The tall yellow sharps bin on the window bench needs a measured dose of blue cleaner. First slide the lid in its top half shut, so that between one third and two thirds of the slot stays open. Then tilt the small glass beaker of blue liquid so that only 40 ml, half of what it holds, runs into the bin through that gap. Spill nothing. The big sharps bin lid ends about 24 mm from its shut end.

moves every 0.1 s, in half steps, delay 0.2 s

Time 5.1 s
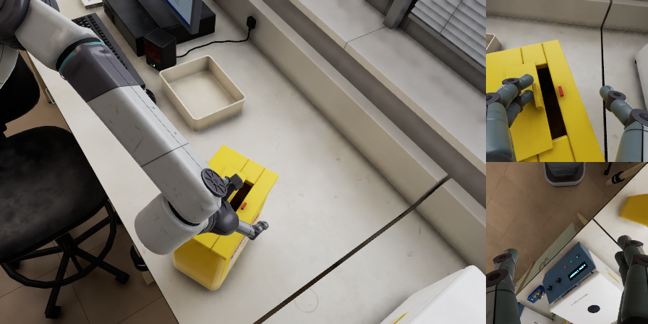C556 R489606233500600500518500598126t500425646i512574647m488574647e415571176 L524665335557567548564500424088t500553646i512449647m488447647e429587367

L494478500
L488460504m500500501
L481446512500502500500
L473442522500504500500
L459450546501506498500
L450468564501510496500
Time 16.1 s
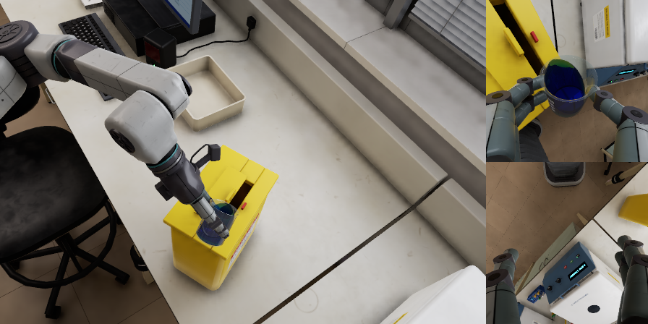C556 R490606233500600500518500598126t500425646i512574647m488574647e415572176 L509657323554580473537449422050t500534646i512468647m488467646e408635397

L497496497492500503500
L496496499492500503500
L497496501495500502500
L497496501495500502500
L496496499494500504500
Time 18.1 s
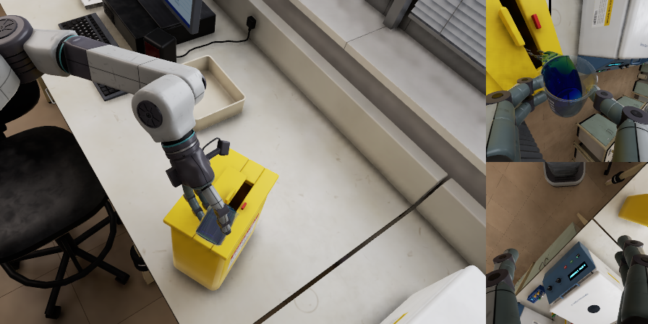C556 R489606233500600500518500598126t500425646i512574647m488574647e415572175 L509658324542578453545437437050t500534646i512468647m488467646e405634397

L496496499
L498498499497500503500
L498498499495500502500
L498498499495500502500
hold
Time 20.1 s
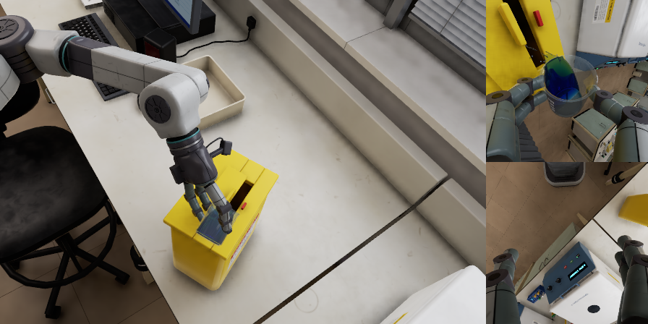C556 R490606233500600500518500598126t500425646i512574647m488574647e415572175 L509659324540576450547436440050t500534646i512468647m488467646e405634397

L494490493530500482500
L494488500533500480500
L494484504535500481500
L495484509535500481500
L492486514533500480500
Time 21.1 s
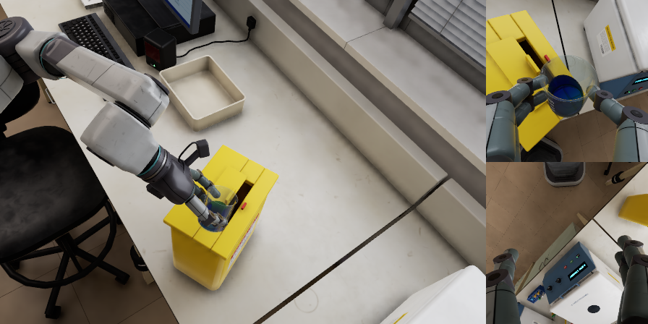C556 R490606233500600500518500598126t500425646i512574647m488574647e415572176 L508654329567574496530468410050t500534646i512468647m488467646e406634397

L494494515530500483500
L494496511527500485500
L495498507522500487500
L495498502517500489500
L496496499514500492500
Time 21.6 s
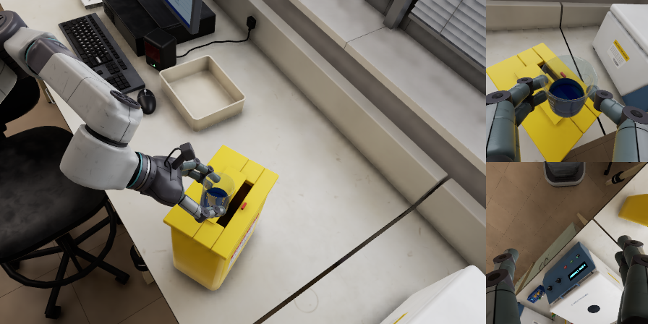C556 R490606233500600500518500598126t500425646i512574647m488574647e415572176 L508653334578561515526490404050t500534646i512468647m488467646e403631397

L496496499510498495500
L496496499506500496500
L496496499
hold
hold
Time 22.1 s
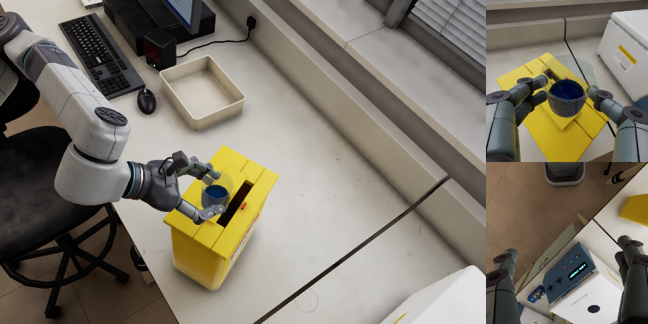C556 R490606233500600500518500598126t500425646i512574647m488574647e415572176 L507653335582553522526499403050t500534646i512468647m488467646e404632397

hold
L496494516
L493492536e456470505
L490490560e424456508
L487488579500502500500
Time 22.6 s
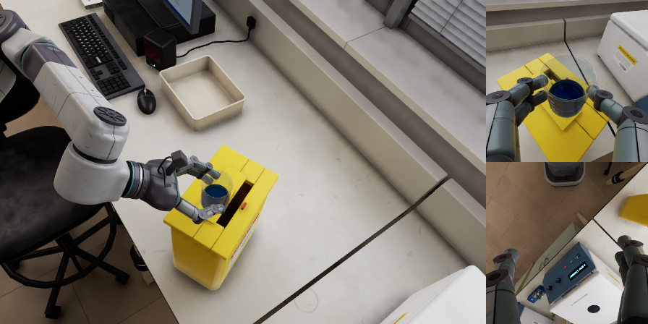C556 R490607233500600500518500598126t500425646i512574647m488574647e415572176 L507653336582553521526499403050t500534646i512468647m488467646e402630398

L486488595500504500500
L486488606
L485492608500504500500
L486502610
L487516608501504498500
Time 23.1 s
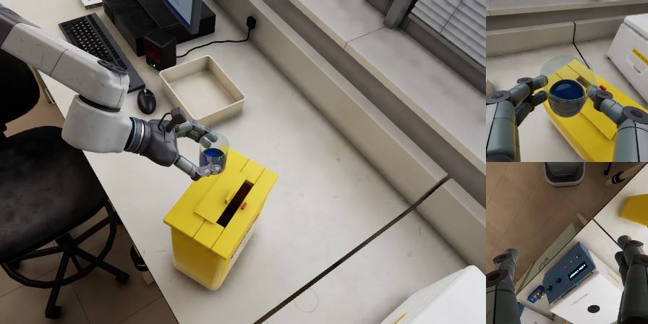C556 R489606233500600500518500598126t500425646i512574647m488574647e415572176 L505651359582553520524500403050t500534646i512468647m488467646e377616396

L489534598e460492487
L489558586500502500500e481502495
L489578569502502501500
L491592546
L493600529500502500500
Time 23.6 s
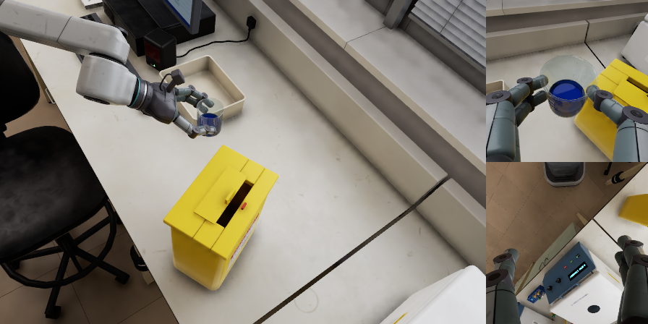C556 R489607233500600500518500598126t500425646i512574647m488574647e415572176 L502659386583553518521499402050t500534646i512468647m488467646e362610392

L495606513
L496608505
L497608497
L497604497
L497608497
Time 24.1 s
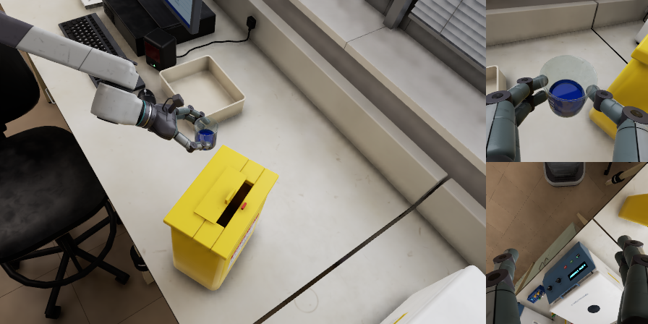C556 R490606233500600500518500598126t500425646i512574647m488574647e415572176 L501688394583553516520500402050t500534646i512468647m488467646e367618395

L496606499502502501500e524568511
L496596499e519566507
L496582499e518564504
L496568499e508556501
Re502502505 L497556497e507552498
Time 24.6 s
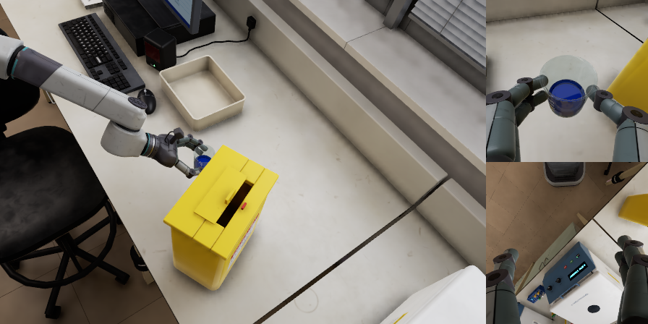C556 R490606233500600500518500598126t500425646i512574647m488574647e415572176 L501716394583553516518500402050t500534646i512468647m488467646e373635399

L494542498e501544496
L496526499e500534496
L496520500e501526496
L499512497e503520497
L496506499
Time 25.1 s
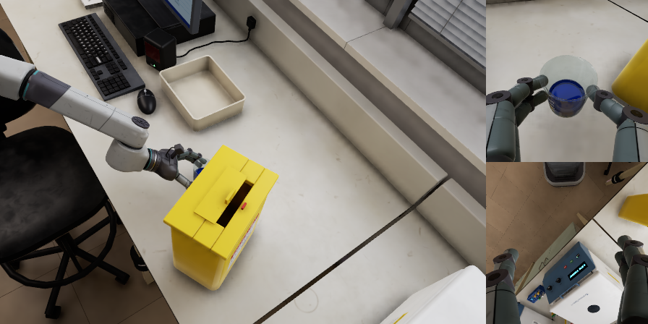C556 R490606233500600500518500598126t500425646i512574647m488574647e415572176 L501731394583553516519500402050t500534646i512468647m488467646e373649398

hold
L496496499
hold
Lt500487497i500510498m500510498
Lt500496500i500503500m500503500
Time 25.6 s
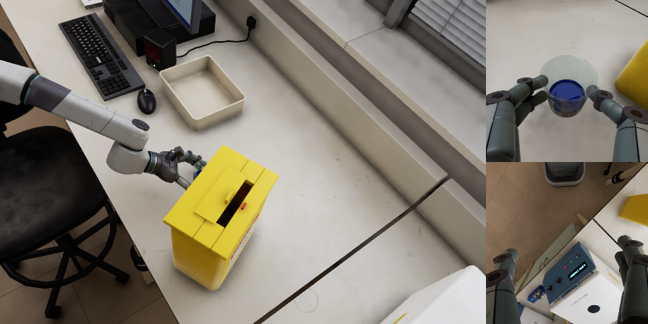C556 R490606233500600500518500598126t500425646i512574647m488574647e415572175 L501734394583553516519500402050t500534646i512468647m488467646e373651398

Lt500501500i500499500m500499500
Lt500501500i500499500m500499500
Lt500502500i500498500m500498500
Lt500502500i500498500m500498500
Lt500505500i500494500m500495500
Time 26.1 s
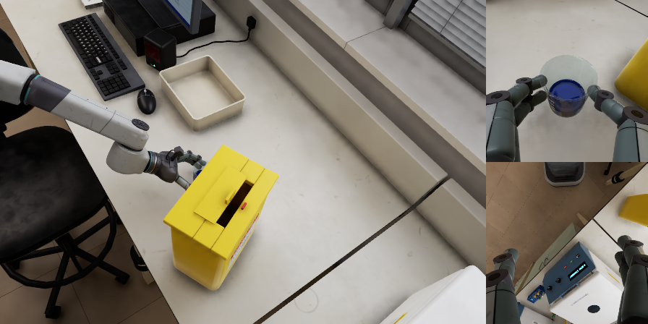C556 R489606233500600500518500598126t500425646i512574647m488574647e415572176 L501734394583553516519500402053t500536646i512466647m488465647e373651398

hold
hold
hold
L496494499t500502500i500497500m500497500
L482486496t500508500i500492500m500492500e478504496
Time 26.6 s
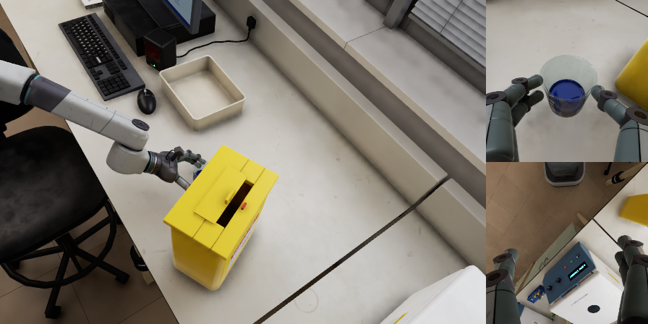C556 R490606233500600500518500598126t500425646i512574647m488574647e415572176 L501734394583553516519500402063t500541646i512460647m488460647e373651398

L469476492t500512500i500488500m500488500e458504493
L458468493e450494492
L452462491e452478492
L449450489
L447438488e439466486
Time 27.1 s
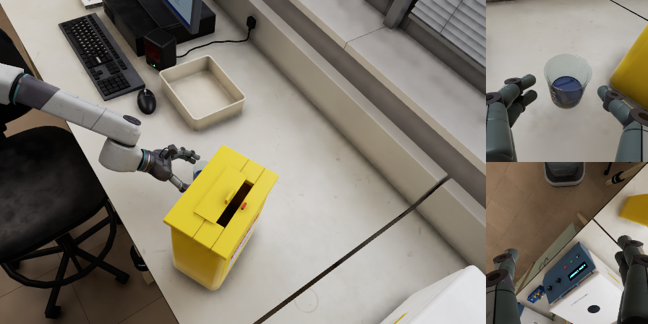C556 R490607233500600500518500598126t500425646i512574647m488574647e415572175 L496730393583553516519500402084t500551646i512450647m488450647e366651396

Re505506504 L445430488e433462479
L447428488
L457440490
L471460493
L486480497
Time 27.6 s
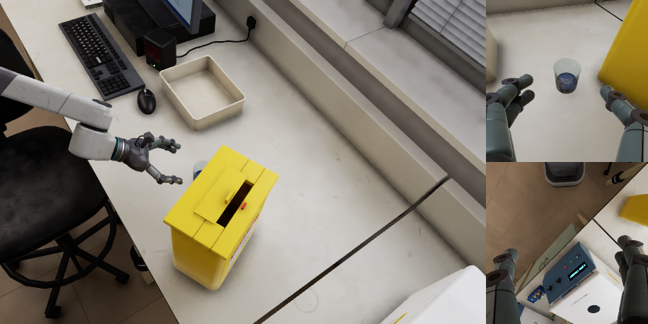C556 R489606233500600500518500598126t500425646i512574647m488574647e416572175 L482714391583553516519501402088t500553646i512448647m488448647e349641392

L494490498
L498496499
hold
hold
hold
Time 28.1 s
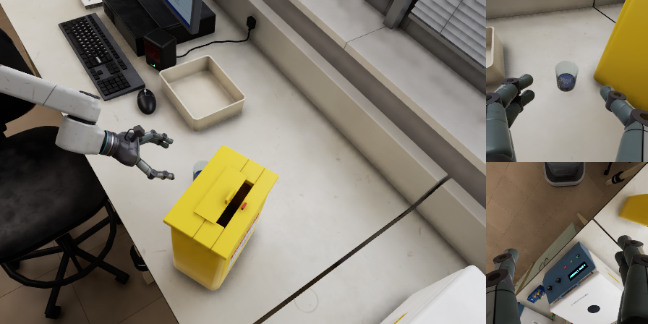C556 R490607233500600500518500598126t500425646i512574647m488574647e416572176 L478709390583553516519500402088t500553646i512448647m488448647e345636390

hold
hold
hold
hold
hold
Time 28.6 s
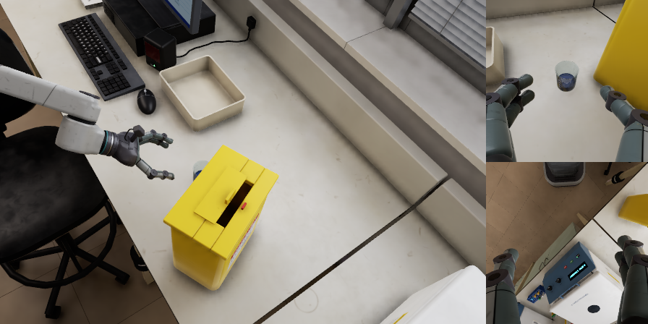C556 R489606233500600500518500598126t500425646i512574647m488574647e416572175 L478709390583553516519500402088t500553646i512448647m488448647e345636390

hold
hold
hold
hold
hold
